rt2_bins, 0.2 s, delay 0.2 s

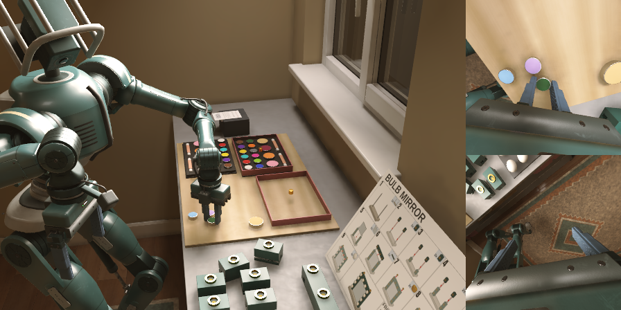R 321 -451 319, 0 0 -100, 0 -100 0, 110. L 416 69 30, 0 1 -100, 97 -25 0, 28. Base. Camera 754 -1053 878, -20 86 -48, 98 21 -3

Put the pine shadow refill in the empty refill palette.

0 128 128 128 128 128 128 0 127 134 138 128 128 127 197 128 128 128
